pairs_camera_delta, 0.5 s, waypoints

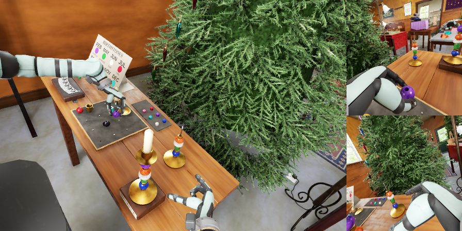R 32 190 531, -64 -25 73, 76 -32 56, 61, tips 13 -11 103, 13 89 104, 5 36 63. L -236 -8 821, -5 100 4, -98 -4 -18, 15, tips 13 -20 104, 13 -56 106, 5 -38 53. Base. Camera 662, 15 -75 -64

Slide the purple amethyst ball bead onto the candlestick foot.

R: position x=+0 y=+0 z=+0 grip=-1 thumb thumb_x=+0 thumb_y=+0 thumb_z=+0 index index_x=+1 index_y=+0 index_z=+0 middle middle_x=+0 middle_y=+0 middle_z=+0 | L: position x=+179 y=+5 z=-81 rotation rx=+1.4 ry=-6.8 rz=-5.9 grip=-15 thumb thumb_x=+0 thumb_y=-7 thumb_z=-1 index index_x=+1 index_y=+8 index_z=-2 middle middle_x=+0 middle_y=+0 middle_z=+0 | base forward=+0 left=+0 turn_left=+0.0
